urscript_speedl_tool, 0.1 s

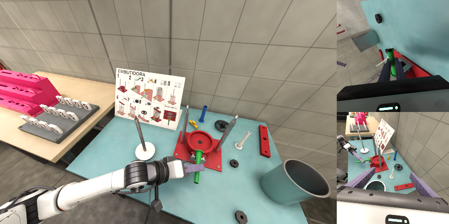R 494 234 187, -57 57 59, 72 0 69, 128. L 123 477 178, 83 50 26, -55 82 17, 15. Base. Camera 560, 0 68 73, 100 0 0

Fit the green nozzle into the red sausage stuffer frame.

speedl(in_tool([0.000, 0.000, 0.000, 0.00, 0.00, 0.00]), a=5) # right
rq_move(0) # right
speedl(in_tool([0.012, 0.028, 0.005, 0.00, 0.00, 0.00]), a=5) # left
rq_move(233) # left
set_base([0.000, 0.000, 0.00])
